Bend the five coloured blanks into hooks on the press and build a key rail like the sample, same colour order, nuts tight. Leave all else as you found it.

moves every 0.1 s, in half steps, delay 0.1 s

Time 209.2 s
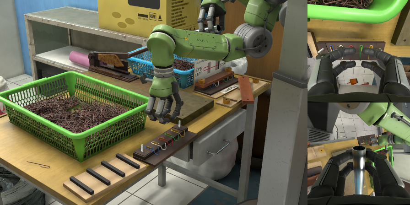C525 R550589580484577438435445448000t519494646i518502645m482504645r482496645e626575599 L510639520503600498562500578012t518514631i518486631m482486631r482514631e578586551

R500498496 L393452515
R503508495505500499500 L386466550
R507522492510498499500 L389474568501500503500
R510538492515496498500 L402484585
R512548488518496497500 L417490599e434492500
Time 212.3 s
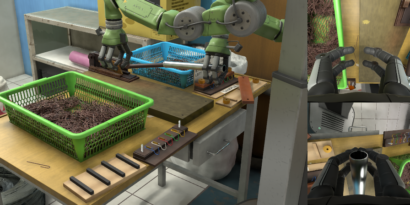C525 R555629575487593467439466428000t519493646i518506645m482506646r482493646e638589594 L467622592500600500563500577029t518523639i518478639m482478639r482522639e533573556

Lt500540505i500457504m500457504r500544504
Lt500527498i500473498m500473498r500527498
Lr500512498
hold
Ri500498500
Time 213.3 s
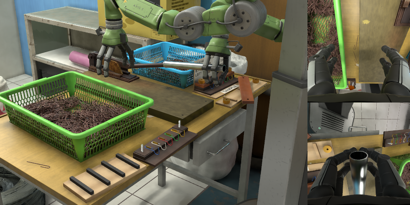C525 R555629575487593467439466428013t519484647i518513647m482514646r482486647e638589594 L467622592500600500563500577110t518562647i518436647m482435647r482564647e533573556

Ri500516499m500516500r500484500 Lt500495500i500511500m500510500r500489500
Rt500496499m500506499r500494499 Lt500496500i500511500m500511500r500489500
Lt500495500i500512500m500511500r500488500
Ri500499500 Lt500493500i500511500m500511500r500489500
Rt500501500i500499500m500499500 Lt500492500i500511500m500511500r500489500
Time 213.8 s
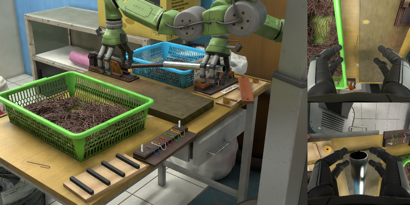C525 R555629575487593467439466428052t519466646i518534646m482534646r482466646e638589594 L467622592500600500563500577085t518553646i518453647m482452647r482548647e533573556

Rr500501500 Lt500492500i500512500m500512500r500488500
Lt500492500i500512500m500512500r500488500
Lt500491500i500511500m500512500r500489500
Rt500501500i500499500m500499500r500501500 Lt500491500i500505500m500505500r500495500
Lt500488500i500504500m500505500r500496500
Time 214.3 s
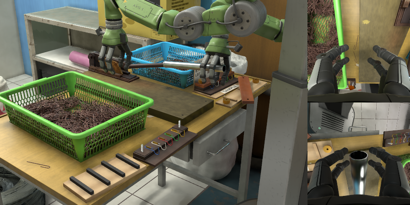C525 R555629575487593467439466428050t519467646i518533647m482533646r482467646e638589594 L467622592500600500563500577055t518540647i518469647m482468647r482531647e533573556

Lt500499500i500504499m500504499r500496499
Lt500496499i500510498m500510498r500490498
Lt500497500i500501500m500501500r500499500
hold
Lt500499501
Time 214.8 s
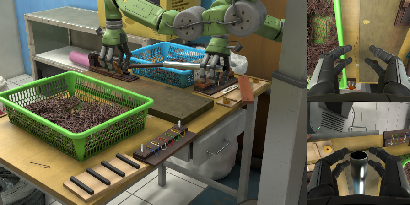C525 R555629575487593467439466428049t519468646i518532647m482532646r482468646e638589594 L467622592500600500563500577040t518531646i518475646m482475646r482525646e533573556

Lt500498500i500497500m500498500r500502500
Lt500498500
Li500499500r500501500
R503490502
R506480506
R507464511
R510450515
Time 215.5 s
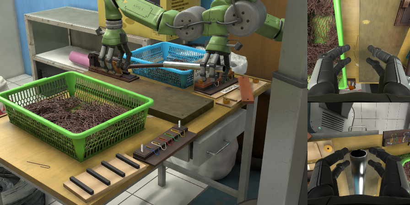C525 R555627575487593467439466429049t519468646i518532647m482532646r482468646e638588594 L467622592500600500563500577041t518529647i518471647m482472647r482528647e533573556

R511436521
R514430523
R513430522
R511436521
R508448517
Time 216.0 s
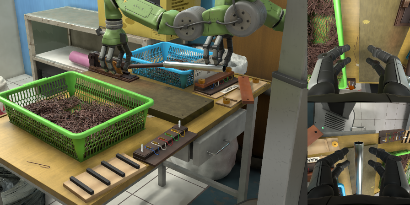C525 R558611580487593467439466429049t519468646i518532647m482532646r482468646e637582594 L467622592500600500563500577041t518529647i518471647m482472647r482528647e533573556

R509462512
R506478506
hold
hold
hold
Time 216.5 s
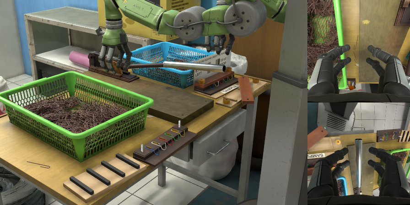C525 R559603583487593467439466428049t519468646i518532647m482532646r482468646e636576594 L467622592500600500563500577041t518529647i518471647m482472647r482528647e533573556

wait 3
L503496499
hold
L503498499
hold
B499501501
B495504504
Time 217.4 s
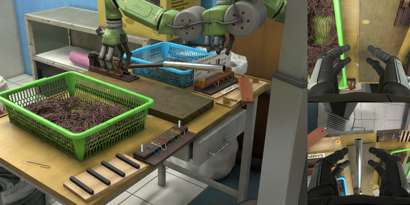C525 R559603583487593467439466428049t519468646i518532647m482532646r482468646e636576594 L467622592500600500563500577041t518529647i518471647m482472647r482528647e533573556

L503498499 B487510510
B479518517
R502498489 B471525524
B463530530
B457534535
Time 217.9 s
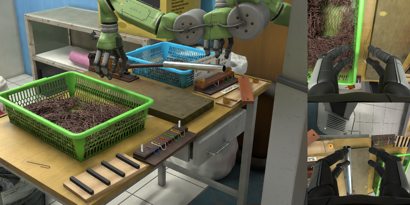C525 R556603569489593466443466425049t519468646i518532647m482532646r482468646e633576585 L464622572500600499559501581041t518529647i518471647m482472647r482528647e532573542

B452538538
B448541541
B445543543
B444544545
B444544545
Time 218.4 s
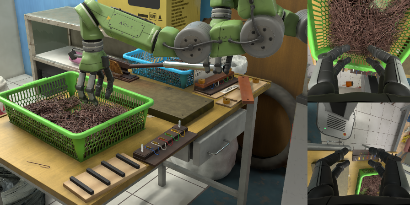C525 R551603527494593465454466418049t519468646i518532647m482532646r482468646e625576556 L459622517500600500547500588041t518529647i518471647m482472647r482528647e531573499

B446542544
B449541542
B454537538
B459533533
B465528528
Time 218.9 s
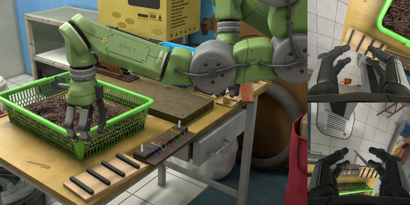C525 R552603484499594465467466412049t519468646i518532647m482532646r482468646e621576524 L462622461500600500533500594041t518529647i518471647m482472647r482528647e537573453

B472523523
B480517517
B488510510
hold
hold
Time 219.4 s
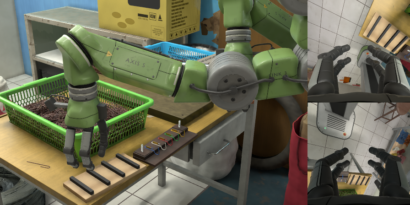C525 R555603465501594465473466410049t519468646i518532647m482532646r482468646e621576508 L467622437500600500527500596041t518529647i518471647m482472647r482528647e542573431

hold
hold
hold
hold
hold
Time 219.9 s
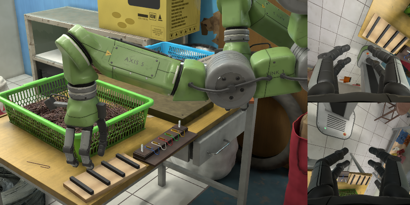C525 R554603467501593464473466410049t519468646i518532647m482532646r482468646e621576508 L467622438500600500527500596041t518529647i518471647m482472647r482528647e542573431

hold
hold
R492504513506498501500t500498500i500502500m500502500r500498500
R480510524511496502500t500496500i500504500m500504500r500496500e482498498 L503498500
R463520541518492502500e467500494
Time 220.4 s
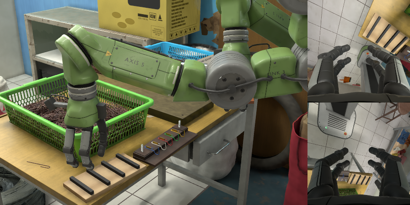C525 R553603468502594467474468409050t519467646i518533647m482533646r482467646e621576508 L467622438500600500527500596041t518529647i518471647m482472647r482528647e542573431

R447528557525488504500e457500494
R434532576531484505500i500501500e450492491
R428534589533482506500
R433532603531478505500
R442526612523472506500e460500509
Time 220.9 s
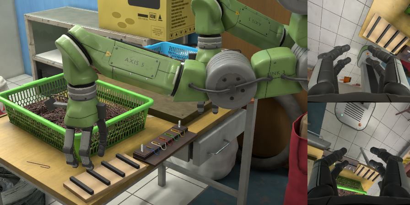C525 R537611487502599490487490401056t519464646i518536647m482536646r482464646e609574506 L467622438500600500527500596041t518529647i518471647m482472647r482528647e542573431

R456516621516468506500
R468508628510466503500
R479498634505464504500e482492530
R489494635502462503500e484492533
R502492635501460502500e486492536
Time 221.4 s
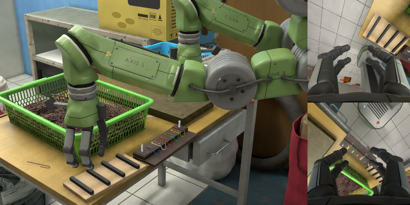C525 R527614519500600499516499401056t519464646i518536647m482536646r482464646e601573511 L467622438500600500527500596041t518529647i518471647m482472647r482528647e542573431

R513486633501460502500e489490537
R522484632501462502500e493492539
R529480631503462500500e491490543
R533480631503462500500e492480545 Le498502501
R535480630503462500500e490480549
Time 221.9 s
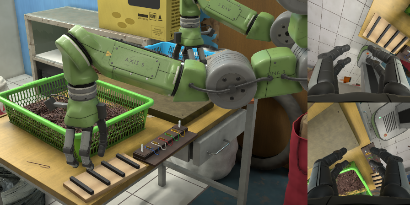C525 R531611553500600499549499413056t519464646i518536647m482536646r482464646e599570521 L467622438500600500527500596041t518529647i518471647m482472647r482528647e542573431

R542480627503462500500e496480547 Le498504501
R553484621503462500500
R569488613501462502500
R584496605501460502500e522496538
R594508593503460500500
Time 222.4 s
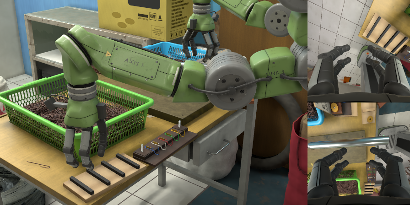C525 R544607584500600499575499434056t519464646i518536647m482536646r482464646e599564533 L467622438500600500527500596041t518529647i518471647m482472647r482528647e542574431

R600520584502462499500
R607532572502462499500e537520518 Le498498501
R610540562502462499500
R611546557502462499500
R608544556502462499500
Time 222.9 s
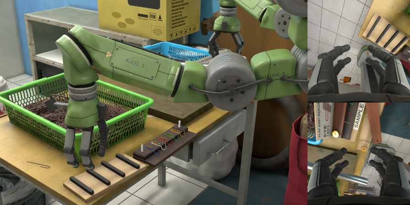C525 R571615604500600499593500464056t519464646i518536647m482536646r482464646e608568539 L467622438500600500527500596041t518529647i518471647m482472647r482528647e542574431

R597542551502466499500
R583534545502472499500
R562524532502478499500
R544516521500486500500
R523508508
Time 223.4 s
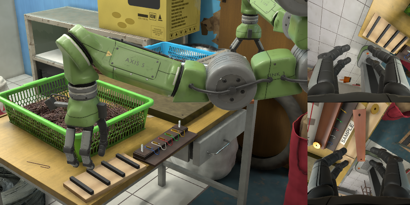C525 R592624615500600499599500489056t519464646i518536647m482536646r482464646e615570543 L467622438500600500527500596041t518529647i518471647m482472647r482528647e542574431

R508500501502498499500
hold
hold
hold
hold
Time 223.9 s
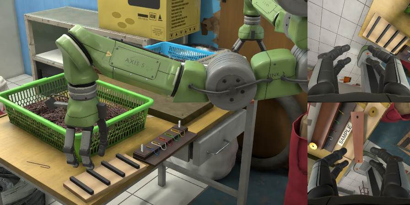C525 R594624616501600500600499490056t519464646i518536647m482536646r482464646e616570543 L467622438500600500527500596041t518529647i518471647m482472647r482528647e542574431

hold
hold
R500498497
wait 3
R502512499503500500500e500498497
R500528497
R499552496507500500500
